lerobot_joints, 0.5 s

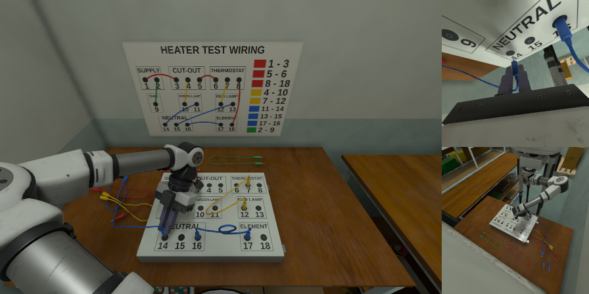R joints -69 110 106 120 68 107 -16, 517 162 100, -59 32 -74, -49 -87 1, 12. Torso joints 671. Base. Head 0 39. Camera 256 0 614, 78 0 -63, 0 -100 0
{"j1.pos": -69.0, "j2.pos": 109.6, "j3.pos": 106.2, "j4.pos": 120.5, "j5.pos": 67.8, "j6.pos": 107.1, "j7.pos": -16.0, "grip.pos": 11, "t1.pos": 671.0, "forward.pos": 0.0, "left.pos": 0.0, "turn_left.pos": 0.0, "pan.pos": 0.1, "tilt.pos": 39.2}

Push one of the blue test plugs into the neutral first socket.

{"j1.pos": -69.2, "j2.pos": 109.3, "j3.pos": 107.1, "j4.pos": 120.5, "j5.pos": 69.5, "j6.pos": 106.4, "j7.pos": -16.2, "grip.pos": 0, "t1.pos": 671.0, "forward.pos": 0.0, "left.pos": 0.0, "turn_left.pos": 0.0, "pan.pos": 0.1, "tilt.pos": 39.2}
